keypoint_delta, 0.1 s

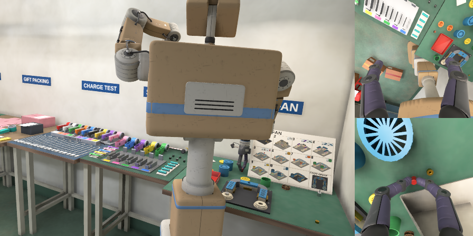R 423 535 1364, 0 100 0, 69 0 73, 7, tips 0 -12 145, 0 12 146. L -53 100 1251, 0 100 0, 99 0 11, 126, tips 0 75 146, 0 -74 147. Base. Camera 558, 1 18 98, 100 -7 0

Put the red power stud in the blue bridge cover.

R499487499504500505494500495t500510496i500485494 L500500500 B500500500
